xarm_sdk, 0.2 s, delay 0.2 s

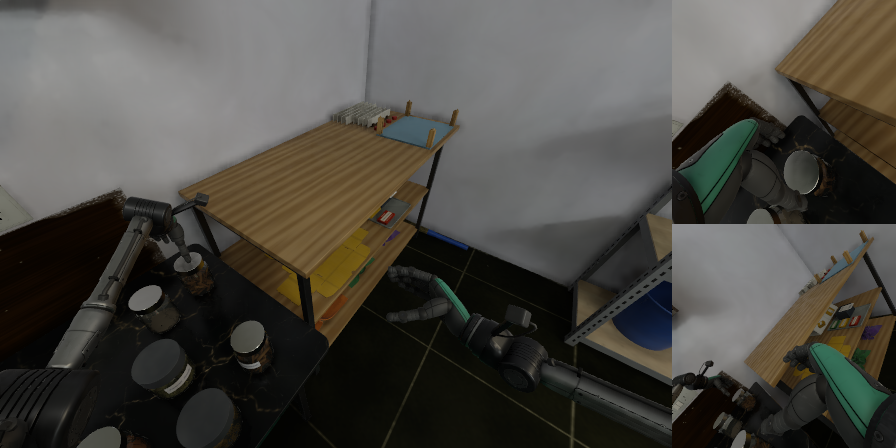R 425 -115 899, 18 97 -16, 98 -18 1, 91, tips 15 -6 124, 21 99 125, 4 100 125, -12 100 122, -28 99 105. L 623 424 825, 0 -1 -100, -78 -62 0, 92, tips 15 7 124, 21 -100 126, 4 -100 126, -13 -101 122, -28 -100 105. Base. Head 0 36. Camera 130 0 1336, 75 0 -66, 0 -100 0
right.set_servo_cartesian([425.1, -115.4, 899.5, 175.7, -80.7, 84.2])
right.set_gripper_position(803)
right.move_thumb(14.7, -6.3, 124.1)
right.move_index(21.1, 99.2, 125.2)
right.move_middle(3.6, 99.6, 125.2)
right.move_ring(-12.3, 100.0, 121.7)
right.move_little(-27.7, 99.3, 104.9)
left.set_servo_cartesian([622.9, 424.3, 824.7, 179.9, -0.4, -51.5])
left.set_gripper_position(811)
left.move_thumb(15.2, 6.7, 124.2)
left.move_index(20.8, -99.9, 125.6)
left.move_middle(4.3, -99.8, 125.5)
left.move_ring(-12.8, -100.7, 122.0)
left.move_little(-27.5, -100.0, 104.6)
base.move(0.0, 0.0, 0.0)
head.move(-0.1, 35.5)

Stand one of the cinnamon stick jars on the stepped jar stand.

right.set_servo_cartesian([424.0, -114.4, 898.2, 175.9, -80.7, 83.9])
right.set_gripper_position(802)
right.move_thumb(14.9, -6.5, 124.0)
right.move_index(21.1, 98.9, 125.1)
right.move_middle(3.6, 99.6, 124.9)
right.move_ring(-12.3, 99.5, 121.7)
right.move_little(-27.6, 99.4, 105.6)
left.set_servo_cartesian([621.6, 425.4, 818.1, 179.8, -0.3, -51.5])
left.set_gripper_position(850)
left.move_thumb(15.2, 9.7, 124.2)
left.move_index(20.8, -104.0, 125.6)
left.move_middle(4.3, -103.8, 125.5)
left.move_ring(-12.8, -104.7, 122.0)
left.move_little(-27.5, -103.1, 102.6)
